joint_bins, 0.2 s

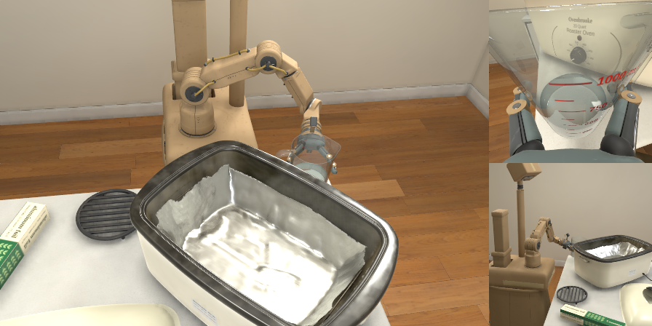R joints -80 56 91 129 -98 86, 337 292 97, 95 -22 -21, -23 -97 1, 106, tips 0 -62 122, 10 62 122, -10 60 122. Torso joints 473. Camera 1210 -49 918, -74 13 -66, 15 99 3

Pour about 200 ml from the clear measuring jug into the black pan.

130 111 127 137 120 110 225 128 128 128 128 128 128 128 128 128 128
